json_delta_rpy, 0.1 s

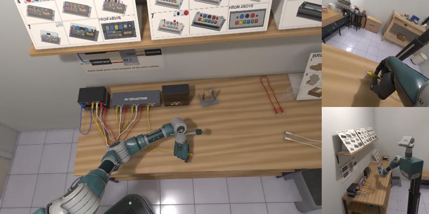R 31 -621 39, -14 -18 -97, -69 72 -4, 0, tips 18 35 106, 19 56 107, 6 44 67, -10 40 60, -21 39 54. Base. Camera -161 -434 1276, 38 -18 -91, -61 -79 -10

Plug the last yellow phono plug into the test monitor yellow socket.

{"arm": {"position": {"x": 14.3, "y": -4.1, "z": 4.8}, "rotation": {"roll": -0.8, "pitch": -1.4, "yaw": 6.7}, "thumb": {"thumb_x": 1.0, "thumb_y": 2.4, "thumb_z": -0.7}, "middle": {"middle_x": 0.0, "middle_y": 0.0, "middle_z": -1.8}, "ring": {"ring_x": 0.1, "ring_y": 0.9, "ring_z": -1.4}, "little": {"little_x": -0.3, "little_y": 1.0, "little_z": -0.6}}}
